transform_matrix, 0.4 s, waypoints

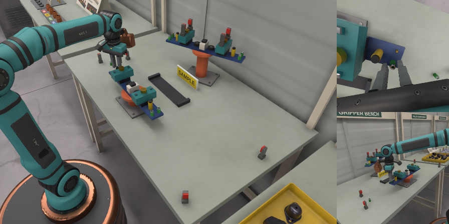R 464 279 110, 0 0 -100, -63 78 0, 22. Base. Camera 221 -806 787, 32 67 -67, 90 -44 0
matrix: -0.780 -0.626 -0.003 0.464 -0.626 0.780 -0.003 0.279 0.004 -0.001 -1.000 0.110; gripper: 0.022
base: 0.000 0.000 0.000

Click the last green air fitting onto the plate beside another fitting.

matrix: -0.596 -0.803 -0.002 0.468 -0.803 0.596 -0.002 0.342 0.003 0.001 -1.000 0.135; gripper: 0.039
